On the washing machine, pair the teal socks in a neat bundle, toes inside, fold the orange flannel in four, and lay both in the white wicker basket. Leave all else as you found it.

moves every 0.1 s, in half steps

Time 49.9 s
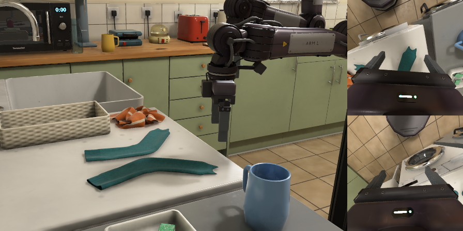C519 R551564558500600500502500400110e629526602 L528577456500600500502500400110e614525484

R501498502 L501498502
L500498503
L491494508500504503500
L474488516498510507500
L455480527496516511500
L437470537494524515500
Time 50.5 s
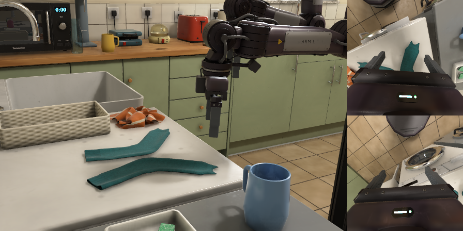C519 R551564558500600500502500400110e629526602 L522575459496600499495499400110e612525484

L419460550494530521500
L408452564492534525500
L399442579490542529500
R504500502 L394432594489548530500
L393420608487552534500
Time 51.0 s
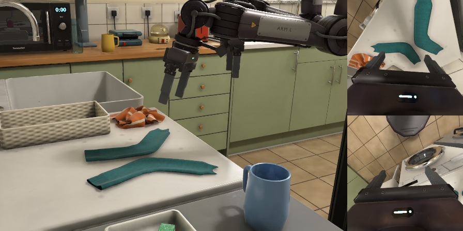C519 R551564558500600500502500400110e629526602 L496562478472596497462486409110e601521483

L396412621486556536500
L404408635484562537500e438468492
L417404647482566538500e437464490
L435408656480568538500e438460492
L453414659478570536500e440456493
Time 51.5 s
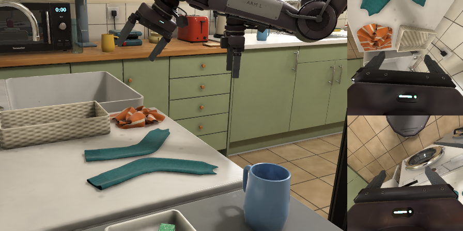C519 R551564558500600500502500400110e629526602 L471537516442581509428454448110e585513481

L473424658474572535500e440450493
L493440650472574532500e440446493
L508460637471574527500e442442494
L522480617468572521500e447440492
L533498592464568517500e450436493
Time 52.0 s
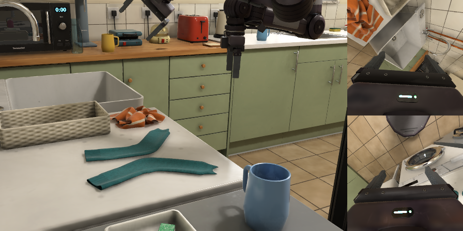C519 R551564558500600500502500400110e629526602 L470524555435569532432429516110e570498479

L537516563462564514500e454434492
L537530534462560508500e458432491
L535540507460554502500e465432490
L530544477459548498500e469432494
L527544454461542494500e474432493
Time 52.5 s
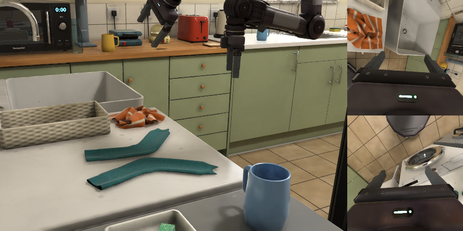C519 R551564558500600500502500400110e629526602 L479533562450579536460442571110e560480476

L522540432463534490500e478436492
L516534416464528488500e482440494
L513524406466522487500e486442496
L510514403468516487500e487446500
L506508401471510488500e490448501
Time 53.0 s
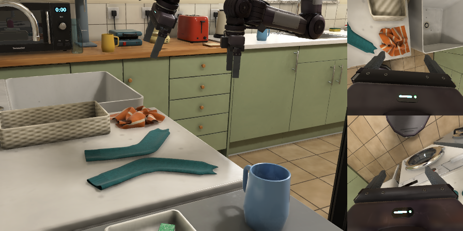C519 R551564558500600500502500400110e629526602 L482542539466592518477474594110e555464473

L507500405474506488500e493454501
L506492414478504490500e494464502
L505490425481502490500e497472505
L504490436485500492500e498478504
L504492452489498493500e500484506
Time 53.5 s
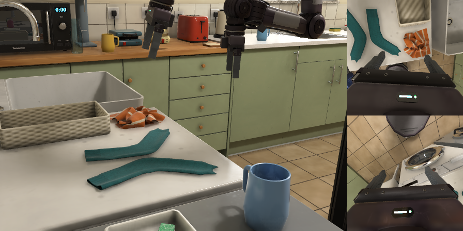C519 R551564558500600500502500400110e629526602 L482541517476597500479495598110e555454471

L504492468493498495500e500488506
L504494483
hold
hold
L503498500
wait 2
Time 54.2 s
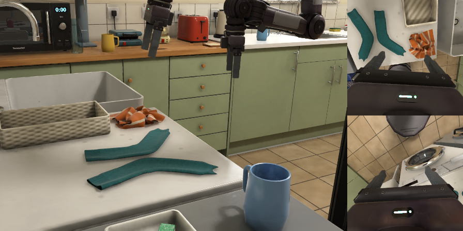C519 R551564558500600500502500400110e629526602 L482540512478597497478498597110e555452471

hold
L506498500
L507498502
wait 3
R500498500
R494494492498496504500
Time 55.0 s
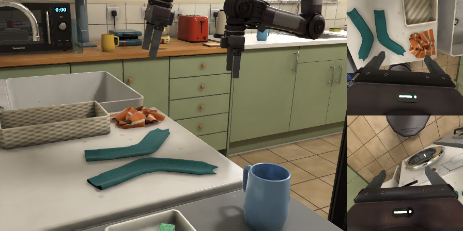C519 R551564558500600500502500400110e629526602 L483540512478597497478498597110e555452470

R483488480498490510500
R472482466497482515500
R460474452495476519500
R450462437493470526500
R444452421493462532500
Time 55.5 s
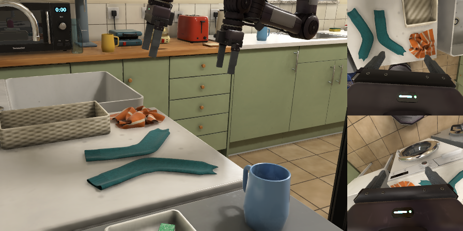C519 R542558547485599495521498402110e622526601 L483540512478597497478498597110e555452470

R443442407494456536500
R447432393495450541500
R455424381493442545500
R466416369495436546500
R484412362497432549500
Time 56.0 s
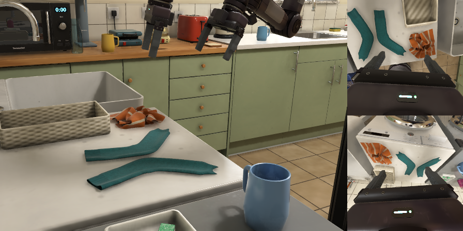C519 R527539517455586475565512424110e604523598 L483540512478597497478498597110e555452470

R502412360498426551500e418468480
R525420362503422550500e416460481
R545432371507420549500e418454480
R563450382511418548500e421448483
R573468397516416547500e424440481
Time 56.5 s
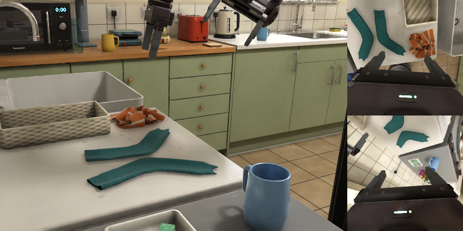C519 R535520480450565443585551485110e581511593 L483540512478597497478498597110e555452470

R577488420520418543500e428432482
R577508446526420538500e432426481
R571528472532422535500e438422482
R558544498537428532500e442418484
R542554525540434526500e450416484
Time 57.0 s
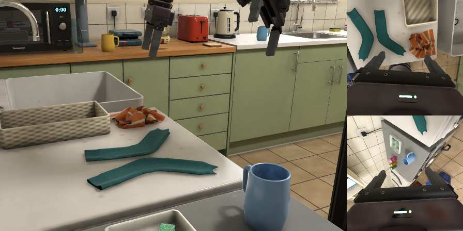C519 R553524467475570433546570555110e563491589 L483540512478597497478498597110e555452470

R523558546545440522500e459416485
R504558564548448520500e466416484
R489550580548458514500e473420486 L504498502
R477538587547466513500e478424490
R466528591545472510500e486430486
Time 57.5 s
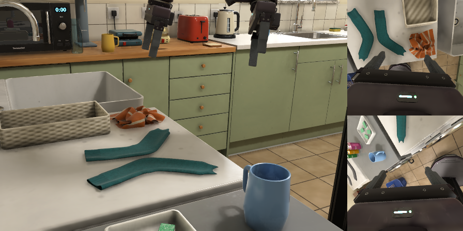C519 R553538482487589457505544590110e554469585 L483540512478597497478498597110e555452470

R461518590540480508500e489436491
R463506586538486508500e494442490
R465498579534490506500e496450493
R467494567528494502500e500458487
R473492554523496502500e500466494
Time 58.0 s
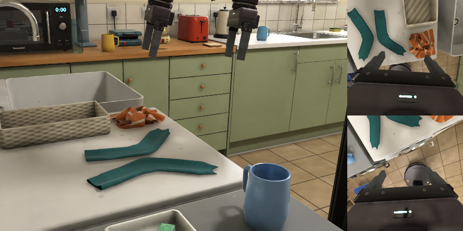C519 R542541506486599491488507599110e552454583 L483540512478597497478498597110e555452470

R481490542515496503500e499478496
R489492530511498501500e500486497
R497496515506500500500
R500498506
hold
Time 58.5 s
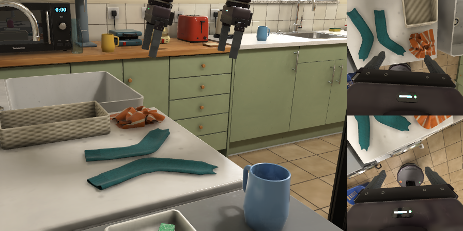C519 R538540513485599500486498599110e552450583 L483540512478597497478498597110e555452470

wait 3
R505498503
hold
hold
R503498503
hold
hold
B502501502
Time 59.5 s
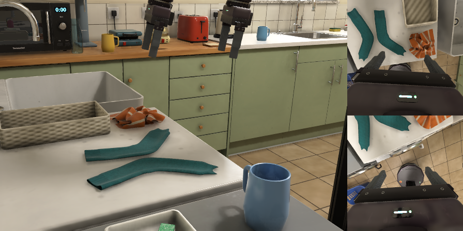C519 R539540513485599499486498599110e552450583 L483540512478597497478498597110e555452470

B507506507
B515512516
B523519524
R496502493 B529524532
B534529537
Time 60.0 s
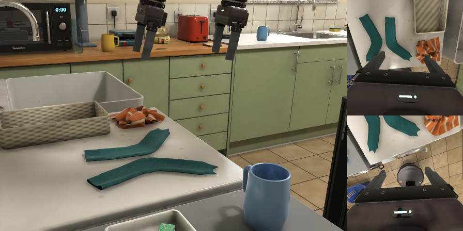C519 R532540499485599498479499598110e541450569 L477539494478597495471498596110e551452457

L502500493500500500500 B537532540
B538533541
B538532541
B536530539
B531527535
